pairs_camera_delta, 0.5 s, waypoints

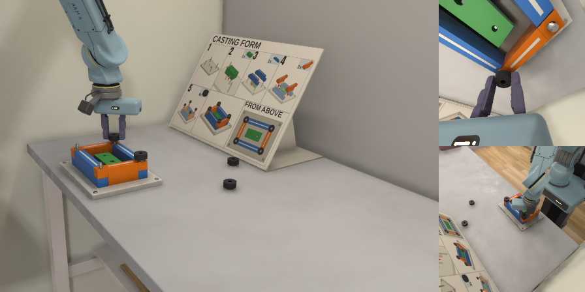R -264 -29 1071, -3 95 32, -100 -5 3, 27. Camera 390, 4 -95 -31

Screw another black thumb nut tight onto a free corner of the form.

position x=+10 y=-2 z=+12 rotation rx=-2.2 ry=+64.7 rz=+21.6 grip=-27
